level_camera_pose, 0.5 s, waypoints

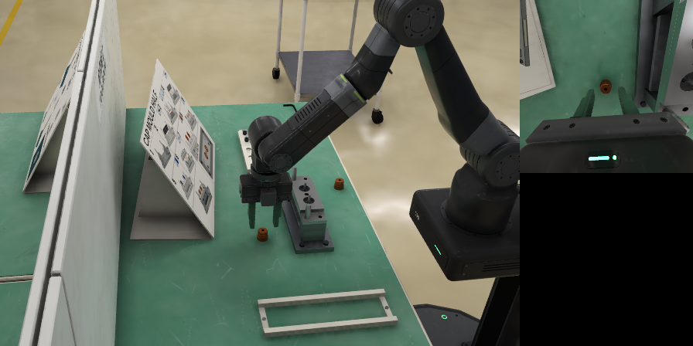R 46 866 1075, 1 100 0, 99 0 16, 44. Base. Camera 917, 2 56 83, 100 -4 0
R512717519501600500599500516044 B500500500

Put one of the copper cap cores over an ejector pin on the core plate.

R511723519500600500599500516044
